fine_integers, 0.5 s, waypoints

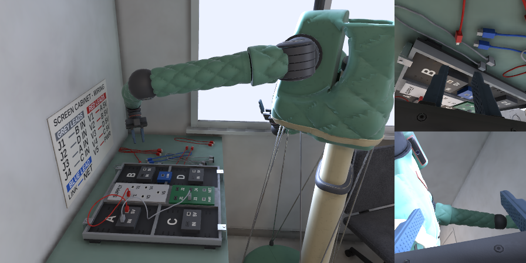R 245 -189 1178, 20 47 86, 98 -15 -14, 110. L 818 228 988, -39 33 -86, -66 -75 2, 34. Base. Camera -108 1272 1664, 44 -80 -41, -88 -48 1
24499,-18940,117799,-5417,-2554,-16388,11000,81817,22758,98794,-26874,10226,7434,3393,0,0,0

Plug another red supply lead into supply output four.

24376,-18919,117821,-5417,-2576,-16388,11000,82835,21683,96126,-26341,10577,7676,3393,4,-13,-5
